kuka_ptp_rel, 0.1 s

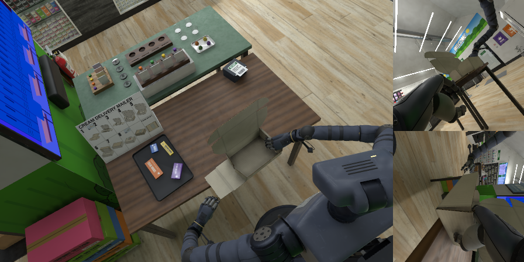R joints 24 53 -56 108 62 -26 -72, 488 -146 835, 67 8 -74, -11 99 1, 7, tips 13 40 122, 21 61 124, 4 62 123, -13 62 121, -27 63 110. L joints 34 55 -102 58 30 77 21, 387 292 757, 34 -71 -62, -26 56 -79, 21, tips 15 -29 124, 21 -64 125, 4 -65 126, -12 -66 121, -28 -68 110. Torso joints 749. Base. Camera 67 301 2111, 50 -9 -86, -49 -85 -19

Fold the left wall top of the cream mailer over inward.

R: GRIP(0.0)
L: PTP_REL {A1 -0.91, A2 0.17, A3 0.98, A4 2.62, A5 1.53, A6 -2.67, A7 -1.96}
L: GRIP(21.1)
